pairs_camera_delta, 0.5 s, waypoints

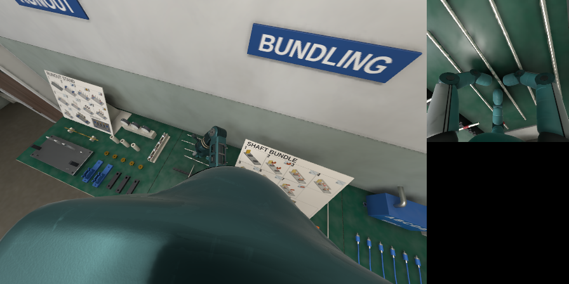R -49 84 854, 0 47 88, 98 -16 9, 23, tips 0 -20 136, 17 10 137, -18 10 136. Base. Camera 1574, 0 -47 -88

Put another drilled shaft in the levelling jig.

position x=+0 y=+1 z=+3 rotation rx=+0.0 ry=+0.0 rz=-0.1 grip=-16 thumb thumb_x=+0 thumb_y=+7 thumb_z=+0 index index_x=-9 index_y=-6 index_z=+0 middle middle_x=+7 middle_y=-4 middle_z=+0 | base forward=+0 left=+0 turn_left=+0.0
